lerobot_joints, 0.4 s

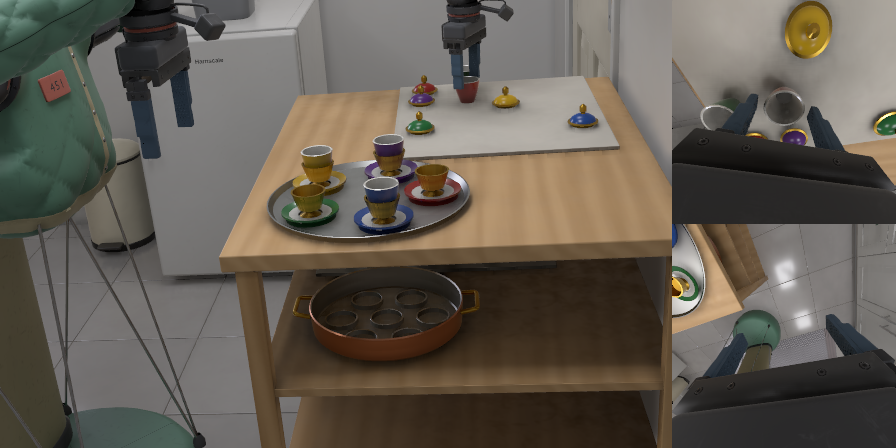R joints 106 82 -82 130 -73 107 -130, 513 -431 243, 0 0 -100, 0 -100 0, 110. L joints 111 57 -119 95 101 -78 14, 813 434 58, 0 0 -100, -34 -94 0, 70. Torso joints 577. Base. Camera 973 -1500 594, -21 89 -40, 98 19 -9
{"right_j1.pos": 105.9, "right_j2.pos": 82.2, "right_j3.pos": -81.9, "right_j4.pos": 130.0, "right_j5.pos": -72.9, "right_j6.pos": 106.6, "right_j7.pos": -129.6, "right_grip.pos": 100, "left_j1.pos": 111.3, "left_j2.pos": 56.9, "left_j3.pos": -119.1, "left_j4.pos": 94.8, "left_j5.pos": 100.5, "left_j6.pos": -78.0, "left_j7.pos": 14.2, "left_grip.pos": 63, "t1.pos": 576.8, "forward.pos": 0.0, "left.pos": 0.0, "turn_left.pos": 0.0}

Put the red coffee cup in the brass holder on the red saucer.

{"right_j1.pos": 105.9, "right_j2.pos": 82.3, "right_j3.pos": -81.9, "right_j4.pos": 130.0, "right_j5.pos": -72.9, "right_j6.pos": 106.6, "right_j7.pos": -129.6, "right_grip.pos": 100, "left_j1.pos": 110.9, "left_j2.pos": 56.9, "left_j3.pos": -119.1, "left_j4.pos": 94.7, "left_j5.pos": 100.3, "left_j6.pos": -77.7, "left_j7.pos": 14.2, "left_grip.pos": 27, "t1.pos": 576.8, "forward.pos": 0.0, "left.pos": 0.0, "turn_left.pos": 0.0}
